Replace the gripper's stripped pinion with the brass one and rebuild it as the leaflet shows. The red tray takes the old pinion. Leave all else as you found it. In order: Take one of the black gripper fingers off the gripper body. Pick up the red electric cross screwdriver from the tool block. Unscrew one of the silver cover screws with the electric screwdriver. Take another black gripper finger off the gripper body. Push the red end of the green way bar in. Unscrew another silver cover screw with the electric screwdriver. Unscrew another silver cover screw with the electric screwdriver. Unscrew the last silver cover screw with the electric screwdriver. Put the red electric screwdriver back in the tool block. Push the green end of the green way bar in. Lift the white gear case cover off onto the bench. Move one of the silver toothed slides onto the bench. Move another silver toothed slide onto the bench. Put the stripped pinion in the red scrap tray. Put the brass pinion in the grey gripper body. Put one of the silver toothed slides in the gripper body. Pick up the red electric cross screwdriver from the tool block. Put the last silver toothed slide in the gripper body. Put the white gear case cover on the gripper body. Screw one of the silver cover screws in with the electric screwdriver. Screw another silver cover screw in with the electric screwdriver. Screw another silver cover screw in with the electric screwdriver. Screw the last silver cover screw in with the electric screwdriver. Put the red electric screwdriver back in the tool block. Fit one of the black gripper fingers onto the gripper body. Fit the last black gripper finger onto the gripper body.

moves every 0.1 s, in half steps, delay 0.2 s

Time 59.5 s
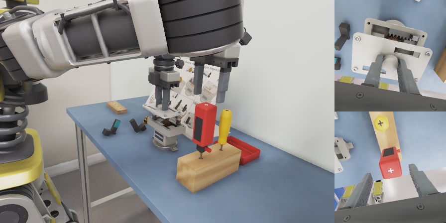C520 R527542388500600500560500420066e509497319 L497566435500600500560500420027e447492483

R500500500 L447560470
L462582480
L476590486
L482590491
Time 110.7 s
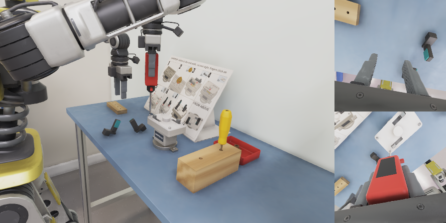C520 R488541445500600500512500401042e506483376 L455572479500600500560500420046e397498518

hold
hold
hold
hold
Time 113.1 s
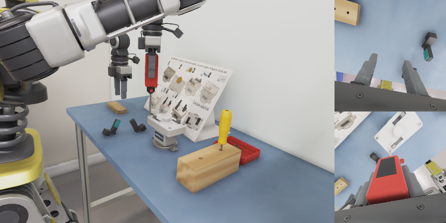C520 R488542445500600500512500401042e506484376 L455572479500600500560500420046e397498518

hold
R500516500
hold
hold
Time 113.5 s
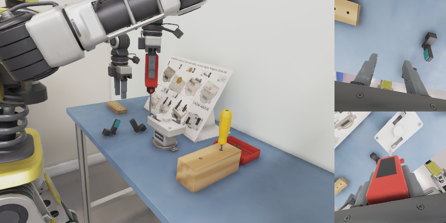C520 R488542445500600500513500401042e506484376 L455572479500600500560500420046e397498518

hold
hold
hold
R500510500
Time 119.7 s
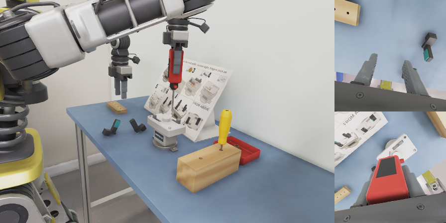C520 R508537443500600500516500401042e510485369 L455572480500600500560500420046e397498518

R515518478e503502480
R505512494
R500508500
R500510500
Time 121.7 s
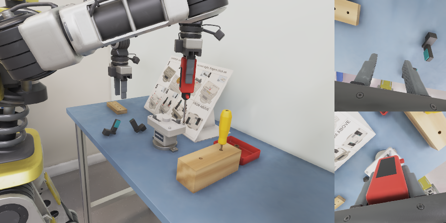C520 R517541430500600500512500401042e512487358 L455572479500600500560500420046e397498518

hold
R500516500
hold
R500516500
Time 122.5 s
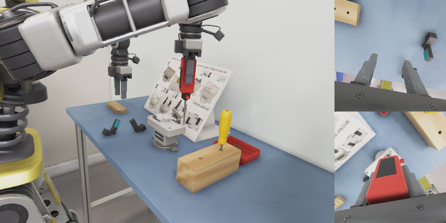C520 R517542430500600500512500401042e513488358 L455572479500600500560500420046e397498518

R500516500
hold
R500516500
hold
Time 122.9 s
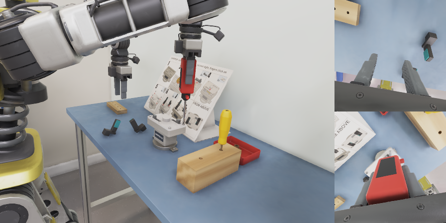C520 R517542430500600500512500401042e513488358 L455572479500600500560500420046e397498518

hold
R500516500
R500514500
hold
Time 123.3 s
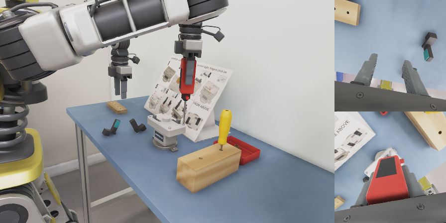C520 R517542430500600500513500401042e513488358 L455572480500600500560500420046e397498518

hold
R500516500
hold
hold
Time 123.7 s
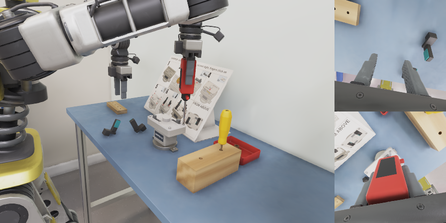C520 R517542430500600500514500401042e513488358 L455572480500600500560500420046e397498518

R500510500
R501504498
R501500498500496503500
R500494500500490500500
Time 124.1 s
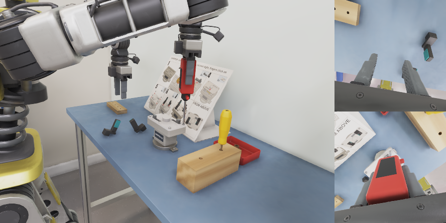C520 R517542430500600500514500401042e513488358 L455572480500600500560500420046e397498518

R500476500500492500500
R500458500
R497464500
hold
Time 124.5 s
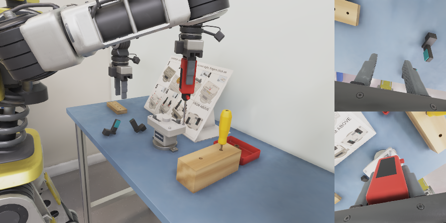C520 R517541430500600500518500402042e513488358 L455573480500600500560500420046e397498518

hold
hold
hold
hold
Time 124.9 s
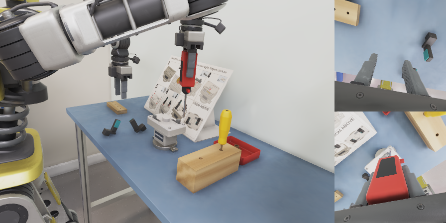C520 R517537430500600500518500402042e512486358 L455572480500600500560500420046e397498518

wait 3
R506502474500492500500 L502512471495500506490
R511508445500482500500 L505526443490500513500
R520510421500476500500 L508536419488500518500
R520512411500472500500 L509540412487500520500
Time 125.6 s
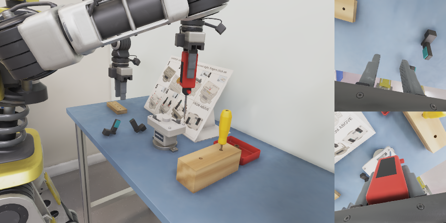C520 R518537427500600500523500403042e512486356 L455574476497600497560500420036e399498517

R518512410500472500500e495514414 L507536424486500517500
R519512408499472502500e490514416 L505528440489500514500e556516475
R519510408499470502500e486520418 L501514467494500508500
R520512411498472499500e483522422 L500504490
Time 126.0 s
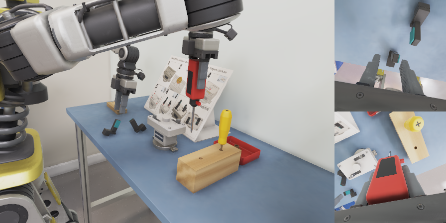C520 R522540408500600501542501409042e513490338 L457582459484598488560500420036e416503513

R516510426498476499500
R511506445500482500500
R508502471500490500500
L500500500
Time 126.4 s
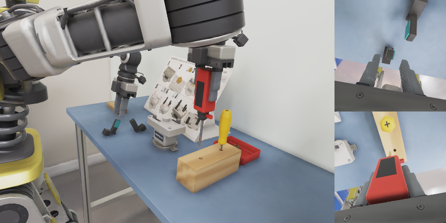C520 R526543390500600500559500419042e510495322 L457583456481597486560500420036e420503511

hold
hold
R500510500 L497520498
R500524500 L492542494
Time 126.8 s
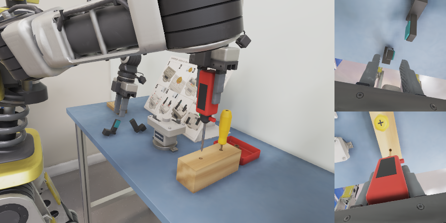C520 R527543388500600500561500421042e508496319 L458583456481597486560500420036e420503511

R500530500 L489552494
R500530500 L488552493
R500538500 L488550493
R500546500 L492542494
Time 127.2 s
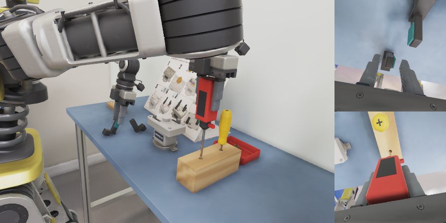C520 R527548388500600500561500421042e509498318 L456592455481597486560500420036e422507511

R500554500 L497524498
R500556500 L498506499500500500464
R500544500500500500500e501510498
R498526499e500500500
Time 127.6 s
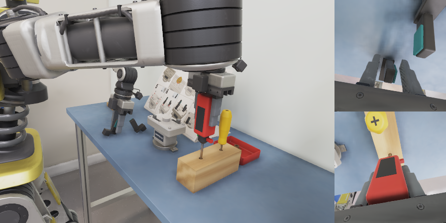C520 R527559388500600500561500421042e509501318 L455599454481597486560500420036e423512510

R500510500
R500502500500500500524
hold
hold
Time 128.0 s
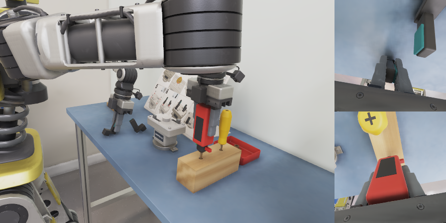C520 R527564388500600500561500421042e510503318 L454599454481597486560500420014e423512510

hold
hold
hold
R500470500 L503476500501500498500
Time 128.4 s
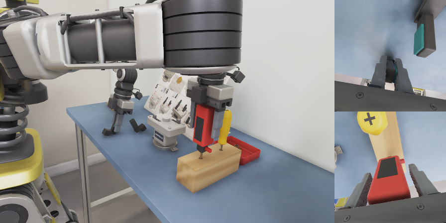C520 R527565388500600500561500421066e510503318 L454599454481597486560500420014e423512510

R500438500 L506448499502500497500e492466504
R500418500 L517426498505500491500e497450498
R500412500500500500524 L528416497510500487500e499444494
R500408500 L537410496512500484500e504444488
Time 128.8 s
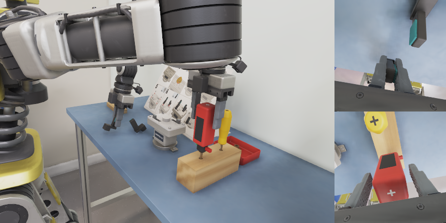C520 R527558388500600500561500421066e509501318 L455593454483598487560500420014e422509511

R500408500 L541410494512500484500e504442485
R499414502 L553416491512500482500
R499432502 L567430487513500480500
R500462500 L585454483515500481500
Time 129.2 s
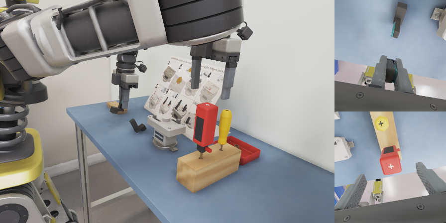C520 R527536388500600500561500421090e508494319 L464572453495600496560500420014e423496509

L596478482515500481500
L601500479513500480500
L599514479512500482500e556500445
L582520484510500485500
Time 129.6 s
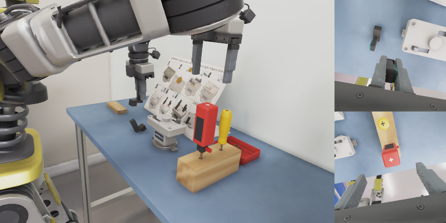C520 R527529388500600500561500421090e508491321 L482564449509599507560501420014e431490500

L563518489508500486500
L535512495
hold
hold
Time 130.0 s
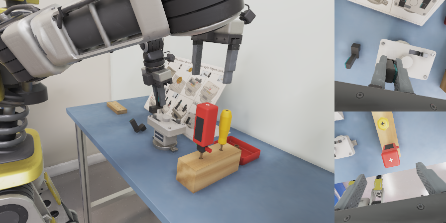C520 R527529388500600500561500421090e508491321 L498567446518597514560500420014e442491490

hold
hold
L500504500
L500508500
L500510500
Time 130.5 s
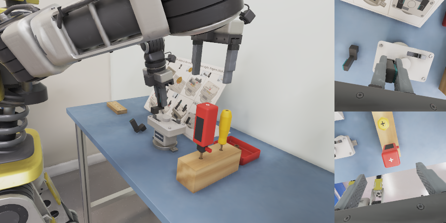C520 R527529388500600500561500421090e508491321 L499567446519597514560500420014e443491489

L500510500
L500512500
L500512500
L500508500
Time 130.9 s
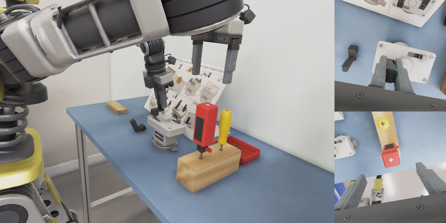C520 R527529388500600500561500421090e508491321 L499569446519597514560500420014e443493489

hold
hold
hold
L500506500
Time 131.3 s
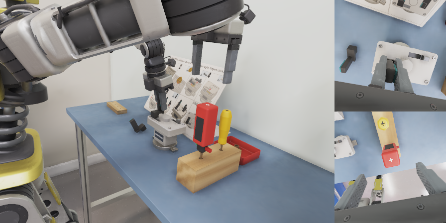C520 R527529388500600500561500421090e508491321 L499571446519597514560500420014e443494489

L500514500
L500516500
R502500501 L500518500
L500520500
L500522500
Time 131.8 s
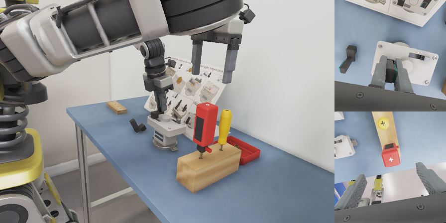C520 R527529388500600500561500421090e508491321 L499572446519597514560500420014e444494489

hold
hold
L498516499
L498510499
L498504499
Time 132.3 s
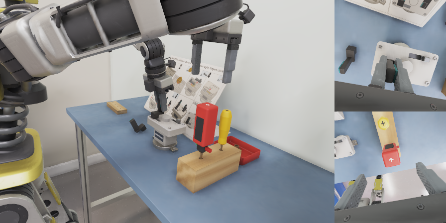C520 R527529388500600500561500421090e508491321 L499572446520597514560500420014e444494489

L498500499
L498496499
L498494499
L498494499
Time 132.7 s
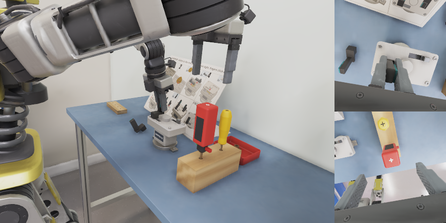C520 R527529388500600500561500421090e508491321 L499572446520597515560500420014e444494489

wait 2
L498496499
L498498499500500500522
hold
L500500500
hold
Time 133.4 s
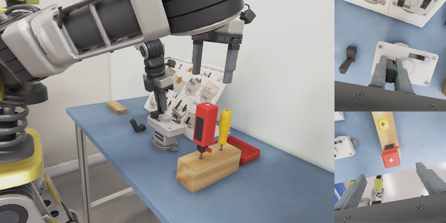C520 R527529388500600500561500421090e508491321 L499572446520597515560500420019e444494489

hold
hold
hold
L492472497
L486444492e487464500
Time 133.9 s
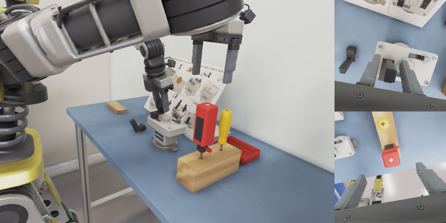C520 R527529388500600500561500421090e508491321 L499572446520597515560500420036e444494489

L479430494e479454504
L469430501
L448446517
R500500500 L429468535
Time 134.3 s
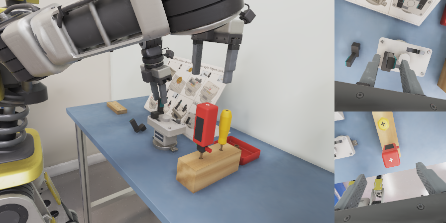C520 R527529388500600500561500421090e508491321 L496562445520597515560500420036e441488490

L420496543
L422524540500500503500
L441558529e468518533
L460582522e490532523
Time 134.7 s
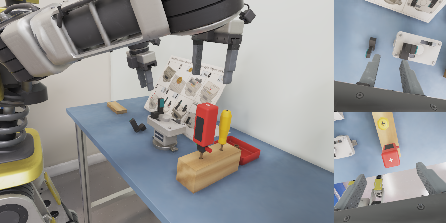C520 R527529388500600500561500421090e508491321 L485554450520597515560499420036e429483499

L472594516e505542517
L477592513e511546512
L481578508e511544509
L486560504e508534506
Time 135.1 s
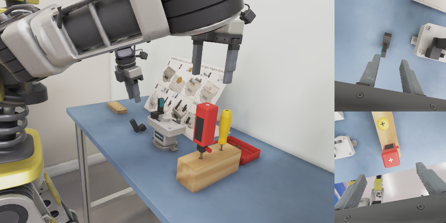C520 R527529388500600500561500421090e508491321 L472570456519597515560500420036e426490504

L493534502
hold
hold
hold
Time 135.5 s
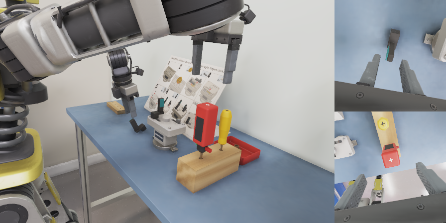C520 R527529388500600500561500421090e508491321 L469583458519597515560500420036e428497505

hold
L505520504
L509540507
L509552507
L509552507
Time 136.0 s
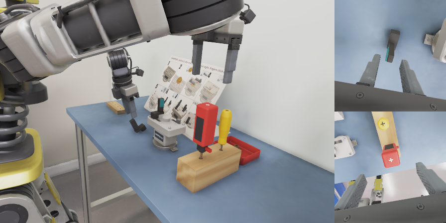C520 R527529388500600500561500421090e508491321 L470584458519597515560500420036e428498505

L509548507
L508540506e508522496
L503524505e505512497
Le500504500
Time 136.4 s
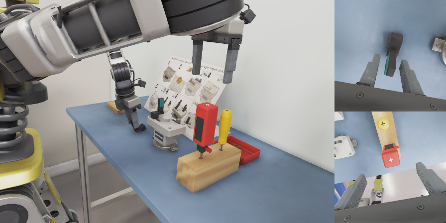C520 R527529388500600500561500421090e508491321 L472596460519597515560501420036e431506505

hold
L498500499500502500464
hold
hold
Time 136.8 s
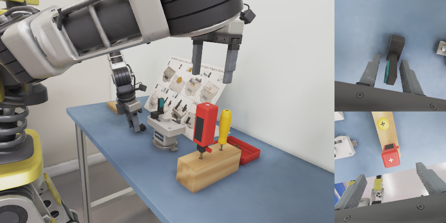C520 R527529388500600500561500421090e508491321 L472599460519597515560501420036e431507505

hold
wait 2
L503476500
L504450498499500502500
L508426493496498505500e489450501
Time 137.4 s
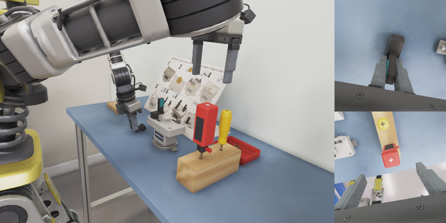C520 R527529388500600500561500421090e508491321 L472599460519597515560501420014e431507505

L512416489493498509500e490444497
L515408484491500511500
L517406482491500511500
L515402484493500512500
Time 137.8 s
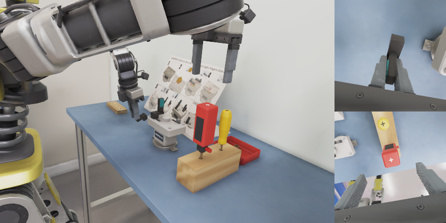C520 R527529388500600500561500421090e508491321 L474584459516598512560500420014e429498505

L515404484493500512500
L518406481490500513500
L523408477490500513500e507466478
L536422467490500513500e529472464
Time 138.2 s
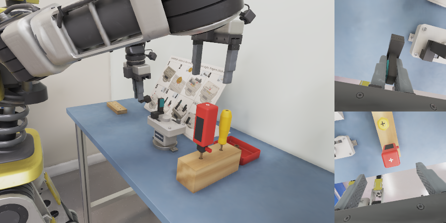C520 R527529388500600500561500421090e508491321 L477564455507600506560500420014e427489503

L552440454492500514500e549486452
L565470444492500514500e566504440
L571500439490500513500e568518434
L567530441491500511500
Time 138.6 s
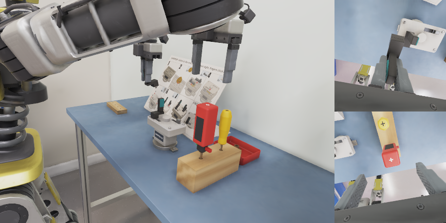C520 R527529388500600500561500421090e508491321 L485546448498600498560500420014e433484496

L561552449491500511500
L550572460491498511500
L539582467491498508500
L529576477492500507500
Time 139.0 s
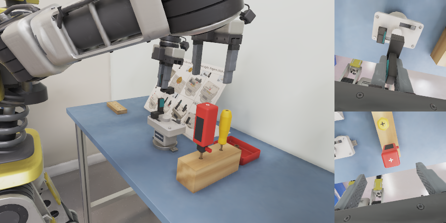C520 R527529388500600500561500421090e508491321 L498549437489599492560501420014e447491482

L521558483495500506500
L512532492
hold
L500502500
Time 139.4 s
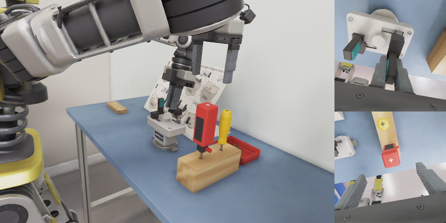C520 R527529388500600500561500421090e508491321 L506566430481597486560500420014e455503474

hold
hold
L500502500
L500506500
L500510500
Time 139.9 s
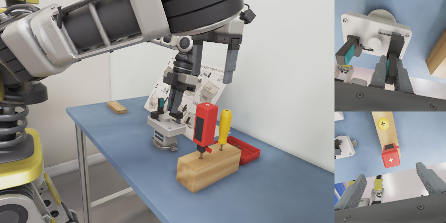C520 R527529388500600500561500421090e508491321 L507568430481597486560500420014e455504473

L500512500
L500512500
L500512500e502502497
Le500494497
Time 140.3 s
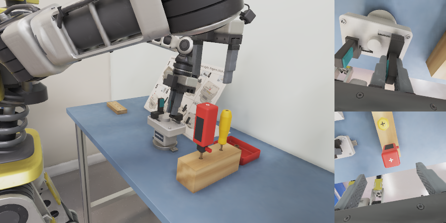C520 R527529388500600500561500421090e508491321 L507569430481597486560500420014e455505473

L502502501
hold
hold
L500506500
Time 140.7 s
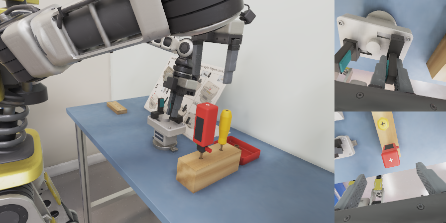C520 R527529388500600500561500421090e508491321 L507571430481597486560500420014e455505472

L500512500
L500514500
L500516500
L500520500
